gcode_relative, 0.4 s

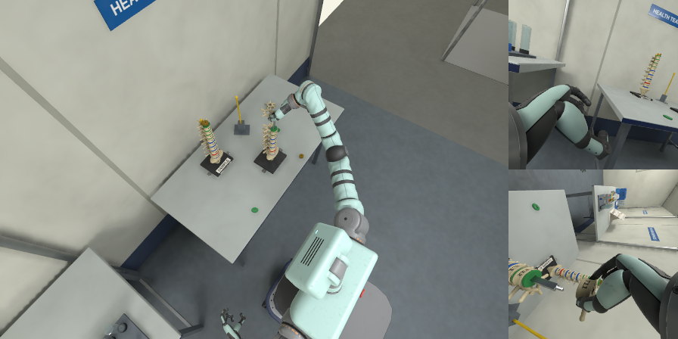R 602 -464 1136, 66 -9 -74, 11 99 -3, 21, tips 13 14 104, 13 58 105, 6 37 53. L 295 268 764, 37 -85 -39, -93 -31 -20, 34, tips 13 -7 93, 13 -72 93, 5 -37 62. Base. Camera 200 171 2056, 30 -35 -89, -81 -59 -4

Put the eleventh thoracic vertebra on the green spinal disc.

T1 G91 G1 X-3.6 Y-13.9 Z-12.2 A1.8 B-0.9 C3.0 S5.8
T2 G91 G1 X0.0 Y0.0 Z0.0 A0.0 B0.0 C0.0 S34.5
